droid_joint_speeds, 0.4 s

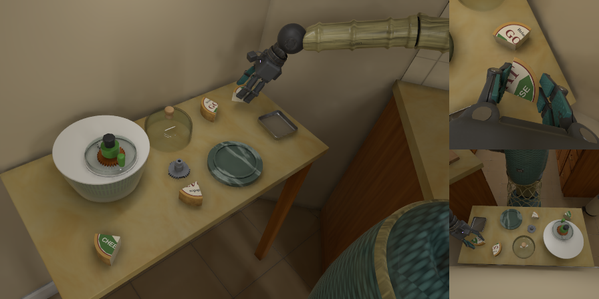R joints 125 41 50 101 119 46 -14, 812 -145 900, 24 37 -90, 85 -53 0, 56. Torso joints 486. Camera 75 480 1621, 53 -43 -73, -50 -86 14

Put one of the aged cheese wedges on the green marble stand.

[0.38, -0.22, -0.38, 0.32, -0.31, -0.31, 1.19, 0.54, 0.001]
